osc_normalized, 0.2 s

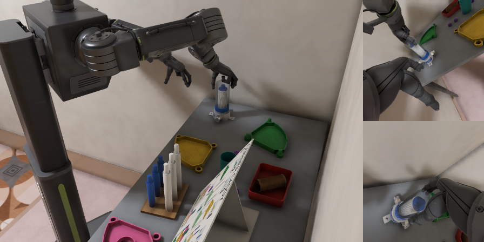R 597 -83 150, -1 0 -100, 89 -46 0, 65, tips 13 1 105, 20 79 105, 6 78 105, -8 35 49, -19 34 45. L 482 80 132, 0 0 -100, -64 77 0, 81, tips 13 11 103, 20 -88 105, 5 -90 105, -9 -34 55, -19 -34 49. Base. Camera -228 -1019 810, 46 69 -55, 82 -57 -3

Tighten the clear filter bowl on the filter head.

[0.000, -0.003, 0.000, 0.012, 0.001, 0.639, -0.65, 0.000, 0.000, 0.000, 0.000, 0.000, 0.000, 0.000, 0.000, 0.000, 0.000, 0.000, 0.000, 0.005, -0.008, 0.004, 0.001, -0.003, 0.000, 0.000, 0.000, 0.000, -1.00, 0.000, 0.000, 0.000, 0.000, 0.000, 0.000, 0.000, 0.000, 0.000, 0.000, 0.000, 0.000, 0.000, 0.000, 0.000, 0.000, 0.000, 0.000]
